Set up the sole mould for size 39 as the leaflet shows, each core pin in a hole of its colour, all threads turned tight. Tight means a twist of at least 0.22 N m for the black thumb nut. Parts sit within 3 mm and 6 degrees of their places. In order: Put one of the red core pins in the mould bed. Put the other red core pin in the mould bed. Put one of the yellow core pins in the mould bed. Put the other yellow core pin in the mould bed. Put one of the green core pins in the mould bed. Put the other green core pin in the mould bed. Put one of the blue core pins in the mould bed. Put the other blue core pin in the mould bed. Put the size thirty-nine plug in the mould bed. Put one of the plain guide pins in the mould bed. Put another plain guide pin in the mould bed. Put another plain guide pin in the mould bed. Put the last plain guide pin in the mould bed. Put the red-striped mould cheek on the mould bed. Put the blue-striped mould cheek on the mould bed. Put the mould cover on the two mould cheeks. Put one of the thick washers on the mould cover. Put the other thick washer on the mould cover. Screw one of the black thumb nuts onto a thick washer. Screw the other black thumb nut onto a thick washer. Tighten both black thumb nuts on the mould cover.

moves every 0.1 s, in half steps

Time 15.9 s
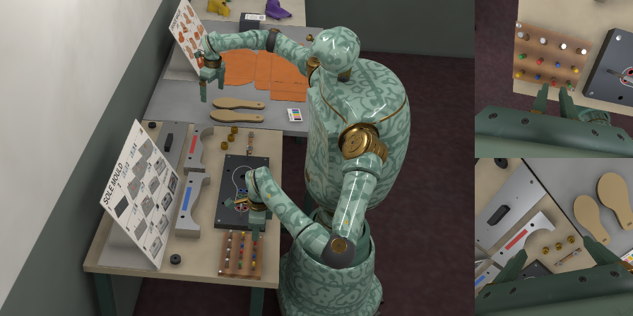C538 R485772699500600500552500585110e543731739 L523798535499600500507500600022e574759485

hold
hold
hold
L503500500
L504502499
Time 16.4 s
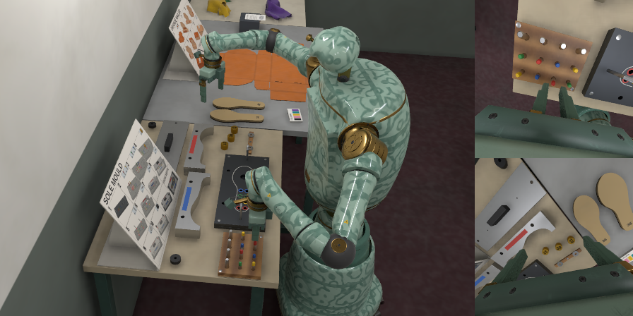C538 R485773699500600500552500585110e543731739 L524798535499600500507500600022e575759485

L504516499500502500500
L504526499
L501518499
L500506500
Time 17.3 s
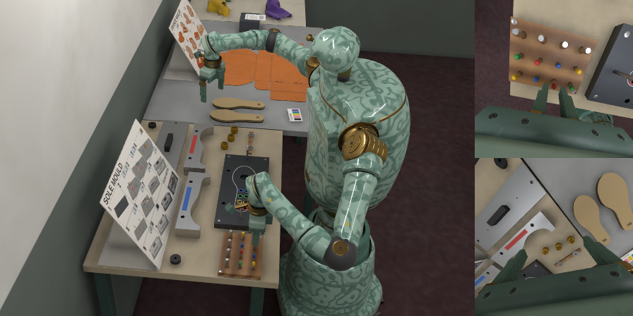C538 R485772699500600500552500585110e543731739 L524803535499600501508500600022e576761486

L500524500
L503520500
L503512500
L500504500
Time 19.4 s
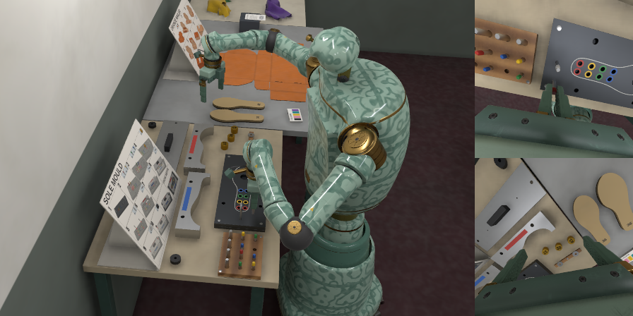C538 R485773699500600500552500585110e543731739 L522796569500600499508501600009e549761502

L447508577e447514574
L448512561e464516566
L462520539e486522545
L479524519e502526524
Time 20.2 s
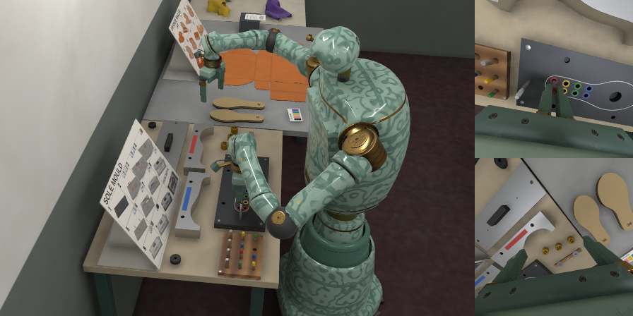C538 R485772699500600500552500585110e543731739 L511801581499600500508500600009e541766517

hold
L501504499
L503510500499500501500
L501510501
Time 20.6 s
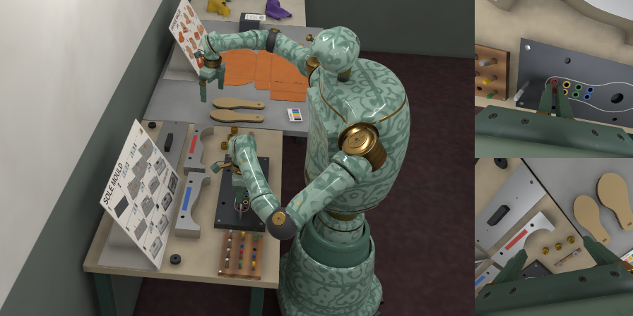C538 R485773699500600500552500585110e543731739 L512802581499600500508500600009e542767517

L501510501
L501512499
L499514499
L500514500
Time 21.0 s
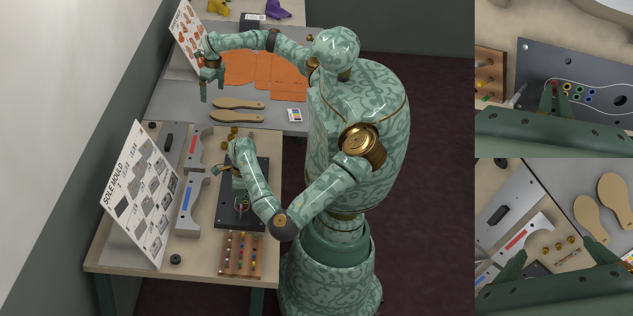C538 R485772699500600500552500585110e543731739 L512805581499600500508500600009e543769518

L500512500
hold
L500502500
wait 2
L500502500500500500511
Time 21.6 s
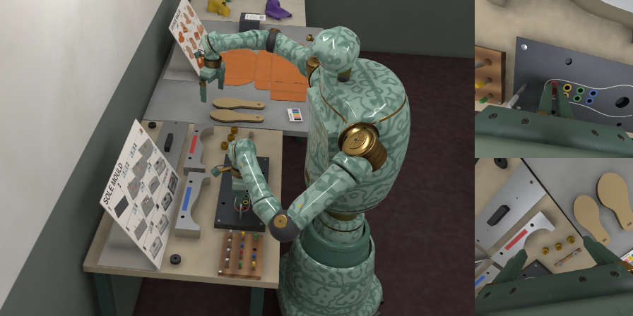C538 R485772699500600500552500585110e543731739 L512806581499600500508501600009e543770518

hold
hold
hold
L501486499
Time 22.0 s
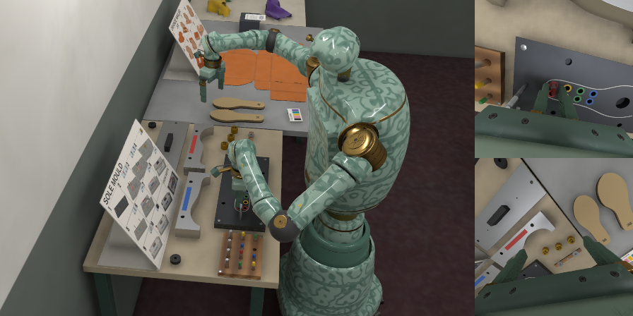C538 R485773699500600500552500585110e543731739 L512806581499600500508500600020e543770518

L500466497e487478493
L501446490e481460485
L503430480e478442473
L502432460500500500503e491442461
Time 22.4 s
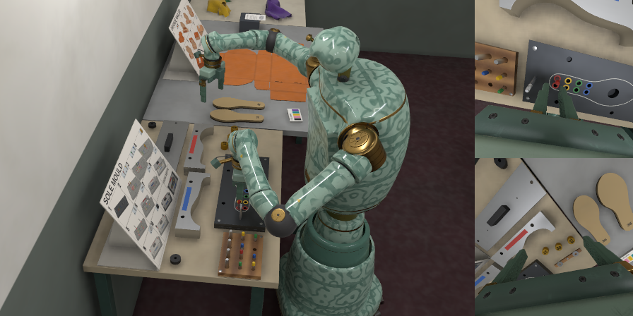C538 R485773699500600500552500585110e543731739 L512794578498600500508501600020e540762515

L502452438e515458445
L503474419e536478434
L503494405e554496433
L503508400e564508437
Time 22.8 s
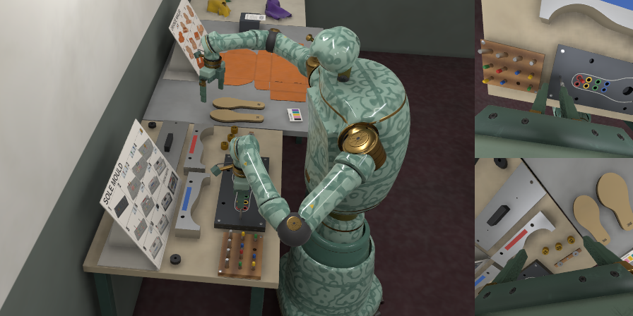C538 R485773699500600500552500585110e543731739 L512789559498600500508500600023e547756501

L503518400e571514444
L503526400e573518454
L502528401e572518461
L503528408e566516469
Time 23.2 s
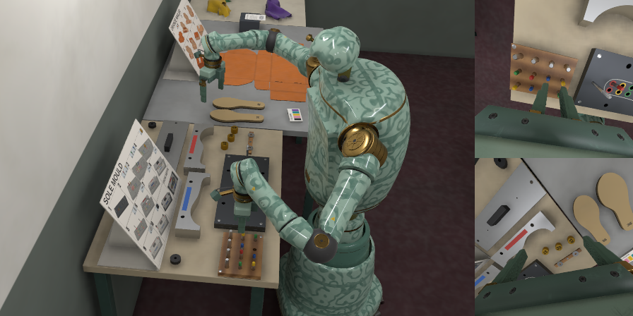C538 R485773699500600500552500585110e543731739 L513795537498600500508500600023e564760491

L503528419e555512478
L502528441e539512488
L500528469e523516500
L500522489
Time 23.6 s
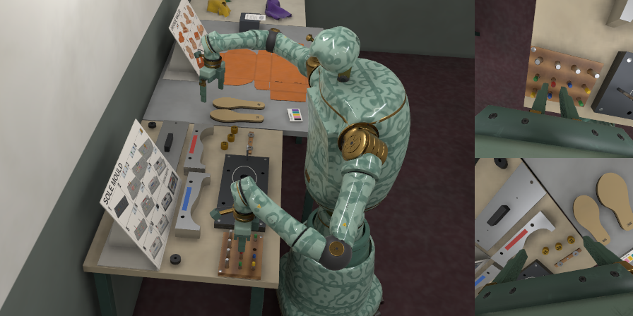C538 R485772699500600500552500585110e543731739 L513801526499600500508500600023e573763488

L501510499
L501502499
hold
hold
L500502500
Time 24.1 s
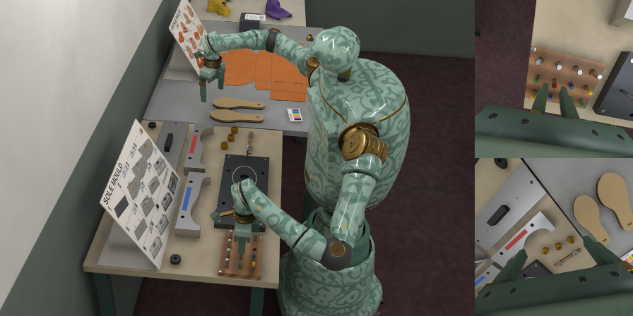C538 R485773699500600500552500585110e543731739 L513802526498600500508500600023e574764488

L500508500
L500518500
L500524500
L501520501
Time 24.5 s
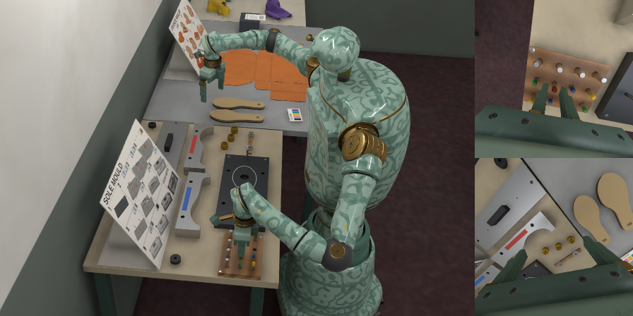C538 R485773699500600500552500585110e543731739 L513806526499600500508500600023e575766489

L501514501
hold
hold
hold
L501500499501500499477
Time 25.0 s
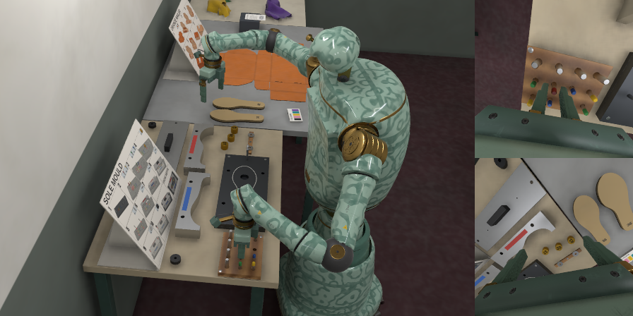C538 R485772699500600500552500585110e543731739 L513808526499600500508500600023e575768490

hold
L500498500
hold
L501488501
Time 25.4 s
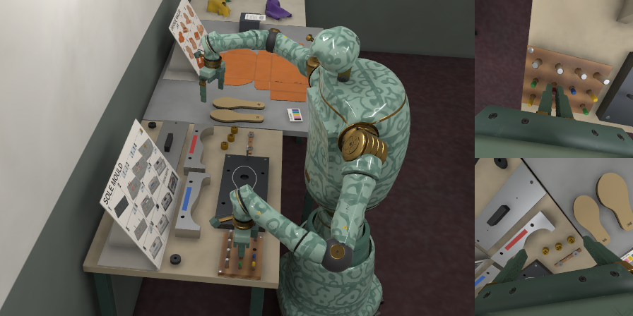C538 R485773699500600500552500585110e543731739 L513807526499600501508499600009e575767490

L501470501
L510458513
L522456529
L532462551e483482497
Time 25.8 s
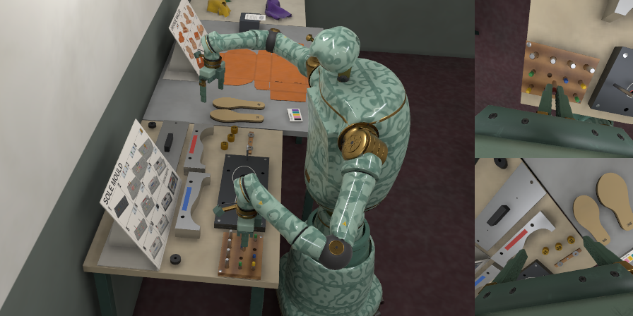C538 R485772699500600500552500585110e543731739 L516799531499600500508500600009e573762487

L539472572e475490506
L538482584500500500500e461494515
L531492592e448502528
L520500595e438508540
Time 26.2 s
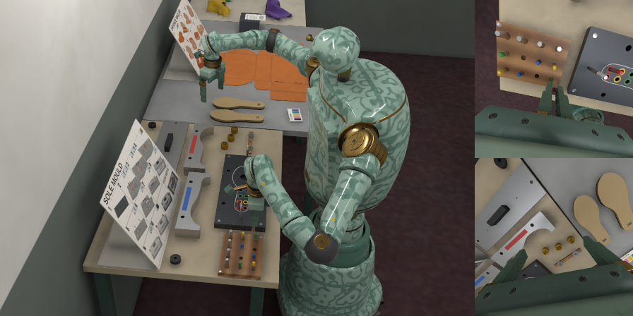C538 R485773699500600500552500585110e543731739 L523796549498600499508501600009e565761490

L507504596e434512553
L497508598e432514564
L486510595e434514570
L478510588e443514570
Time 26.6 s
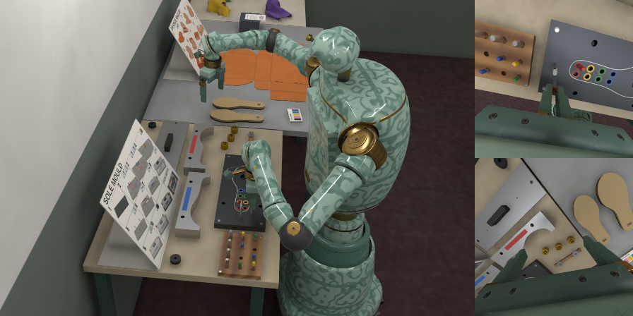C538 R485773699500600500552500585110e543731739 L521798570499600499508501600009e549763504

L475508574e456514566
L479510553e474516550
L486516531
L493516513
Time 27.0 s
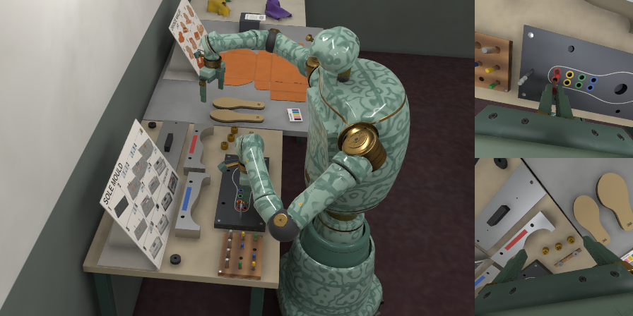C538 R485773699500600500552500585110e543731739 L517801581499600500508500600009e543766515

hold
L500500500
hold
hold
L500502500
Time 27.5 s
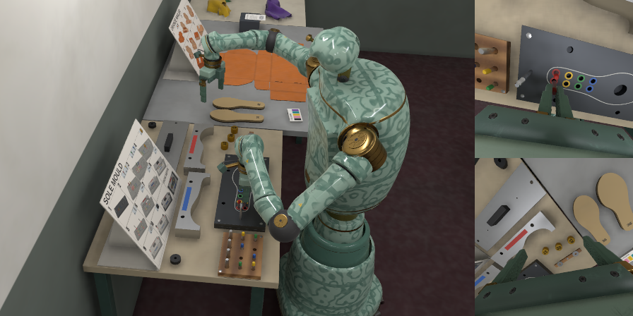C538 R485773699500600500552500585110e543731739 L517801581499600500508500600009e543767516

L501506501
L503508500
L501510499
L500512500
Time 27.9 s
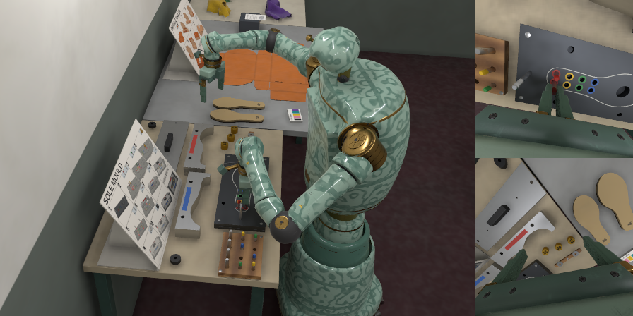C538 R485773699500600500552500585110e543731739 L517804581499600500508500600009e544769516

L500514500
L500512500
L500510500
L501506499
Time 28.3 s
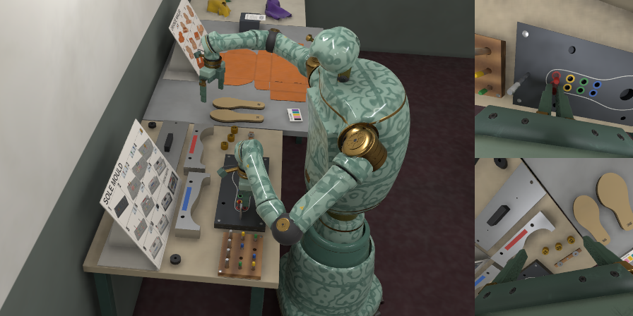C538 R485773699500600500552500585110e543731739 L517806581499600500508500600009e545771516

hold
L500500500
hold
L500500500500500500511
hold
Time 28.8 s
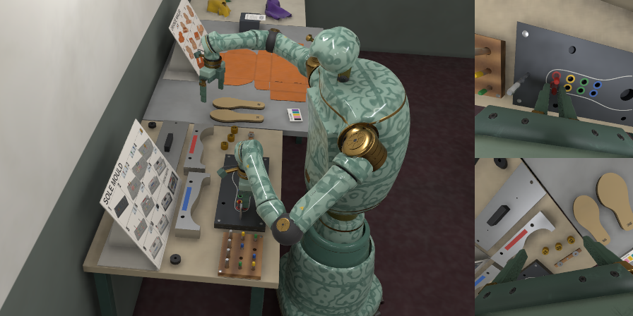C538 R485773699500600500552500585110e543731739 L517806581499600500508500600020e545771516

hold
hold
L503496500
L504478499
L507462493e486472489
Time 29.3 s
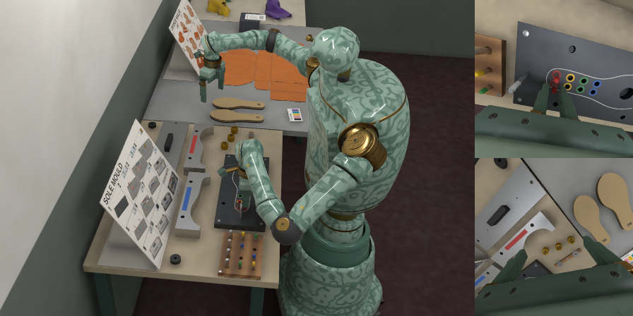C538 R485773699500600500552500585110e543731739 L517804581499600500508500600020e544770516

L517466477500500500503e500474475
L528478460e516480457
L533490435e540490439
L529500413e563498427
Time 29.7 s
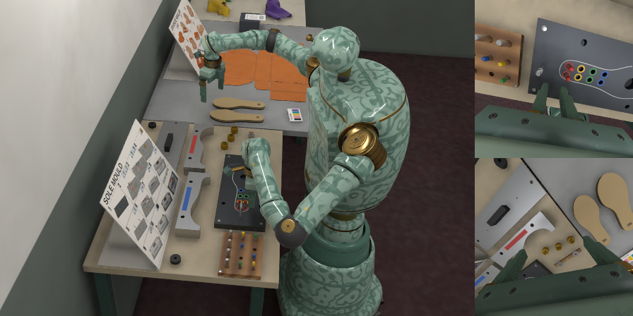C538 R485773699500600500552500585110e543731739 L522799572498600500508500600023e549766506

L506504405e570498434
L482506404e563498447
L465506418e543500467
L458506440e522502486
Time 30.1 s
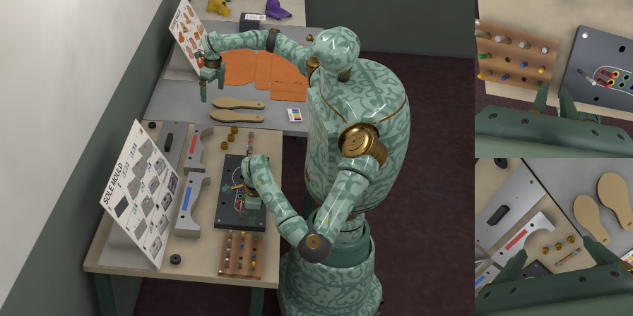C538 R485773699500600500552500585110e543731739 L520801552499600501508499600023e562766495

L466510461e513508498
L480516478
L491512492
hold
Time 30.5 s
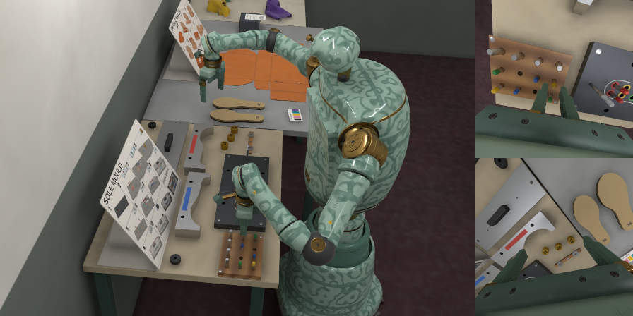C538 R485772699500600500552500585110e543731739 L515803546499600500508500600023e564768495

hold
hold
hold
L501502501
L501508501
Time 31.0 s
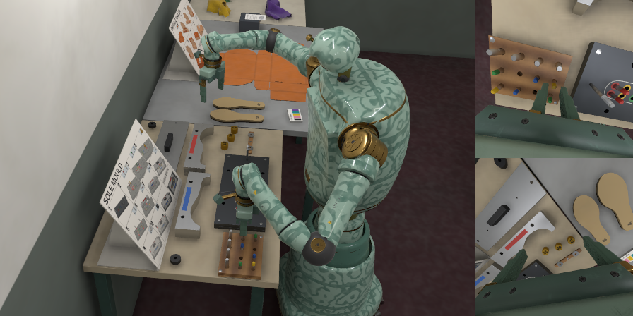C538 R485773699500600500552500585110e543731739 L515803546499600500508500600023e564768495

L500518500
L500524500
L501520499
L501512499
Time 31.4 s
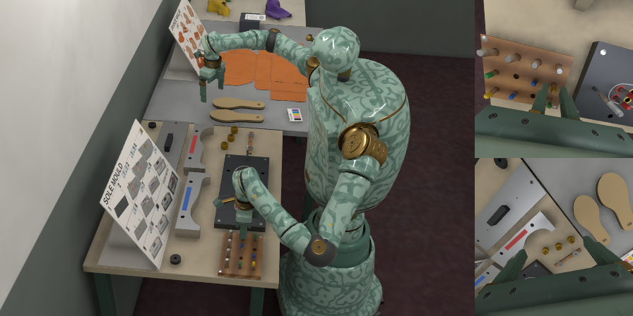C538 R485773699500600500552500585110e543731739 L515808546499600500508500600023e566771496

L501506501
L500502500
hold
L501498499500500500477
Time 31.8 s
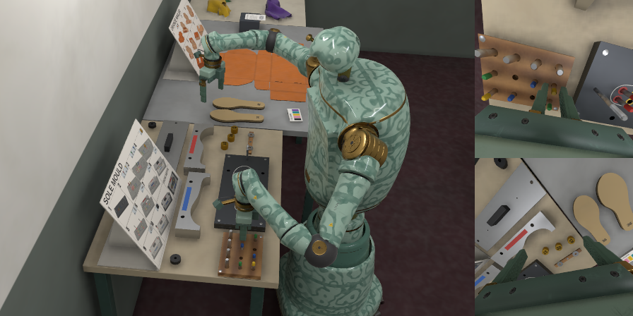C538 R485773699500600500552500585110e543731739 L515809546499600500508500600023e566771497

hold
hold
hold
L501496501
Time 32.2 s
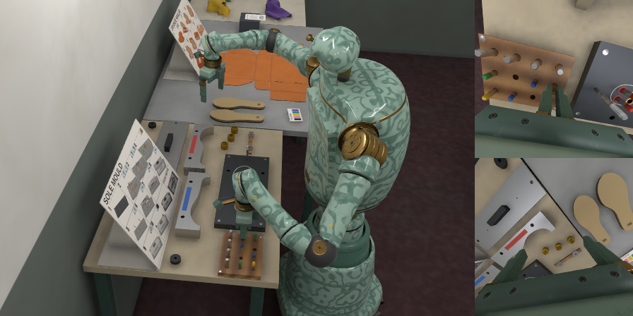C538 R485773699500600500552500585110e543731739 L515809546499600500508500600009e566771497

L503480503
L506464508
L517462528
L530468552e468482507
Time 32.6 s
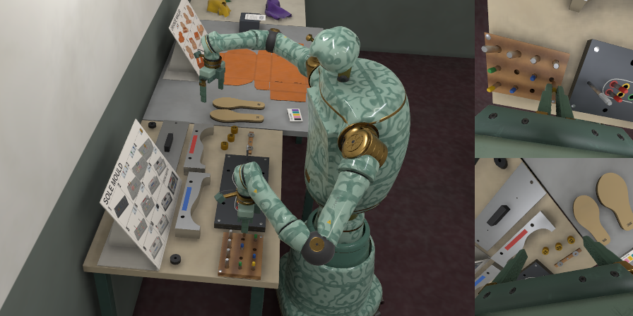C538 R485772699500600500552500585110e543731739 L516803549499600500508500600010e563767495

L533470572e452484523
L528468589e435480538
L514466597e423476556
L497468598e420476567
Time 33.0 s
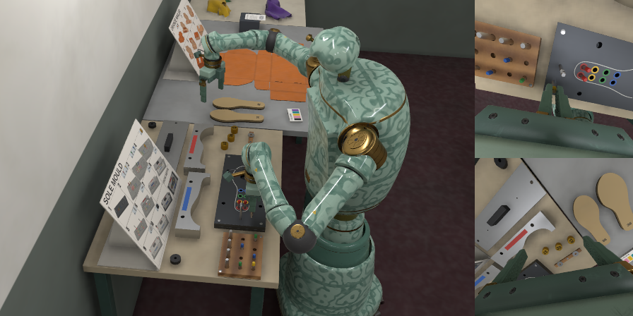C538 R485772699500600500552500585110e543731739 L522796567498600500508501600008e549762503

L479478594e429482576
L464490585e444494577
L463514567e468512564
L469538546e489522545
